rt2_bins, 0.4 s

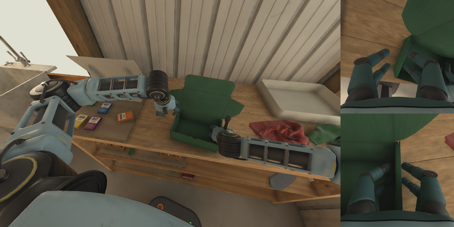R 523 -82 895, 73 2 -69, 5 -100 3, 16, tips 18 -16 130, 19 16 130, -19 16 129, -19 -16 129. L 472 179 995, 40 1 -91, 41 -90 17, 30, tips 19 23 131, 19 -23 131, -19 -23 131, -19 23 131. Base. Head 22 48. Camera 127 30 1396, 62 25 -74, 38 -93 0

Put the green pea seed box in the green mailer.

0 128 128 128 128 128 128 201 128 127 128 128 129 128 128 130 129 128 126 129 115 156 149 90 187 189 187 128 128 128 128 128 128 128 128 128 128 128 128 128 128 128 128 128
